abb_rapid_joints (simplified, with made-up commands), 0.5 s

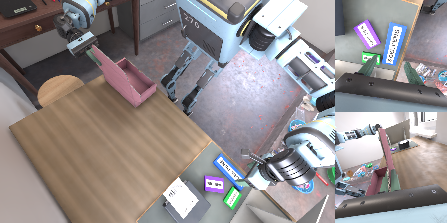R joints 86 46 -62 79 -33 67 -83, 552 -153 911, -8 98 -18, 99 7 -9, 3. L joints 96 86 -70 96 88 -86 -80, 430 557 858, 0 0 -100, -100 1 0, 74. Torso joints 370. Base. Camera 741 332 1448, -40 -23 -89, -71 69 15
T_ROB_R: MoveAbsJ [85.6,46.3,-61.8,79.3,-33.1,67.2,-82.6], v10, fine, tool0;
T_ROB_R: g_MoveTo 2.6;
T_ROB_L: MoveAbsJ [95.8,85.7,-70.2,96.2,87.6,-86.2,-80.4], v10, fine, tool0;
T_ROB_L: g_MoveTo 74.0;
Set_torso [369.6];
Set_base [0.0,0.0,0.0];

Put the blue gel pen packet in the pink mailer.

T_ROB_R: MoveAbsJ [85.5,46.3,-61.7,79.4,-33.0,67.2,-82.7], v10, fine, tool0;
T_ROB_R: g_MoveTo 0.0;
T_ROB_L: MoveAbsJ [88.8,83.5,-73.5,93.6,85.4,-76.2,-80.5], v150, fine, tool0;
T_ROB_L: g_MoveTo 69.0;
Set_base [0.0,0.1,0.0];
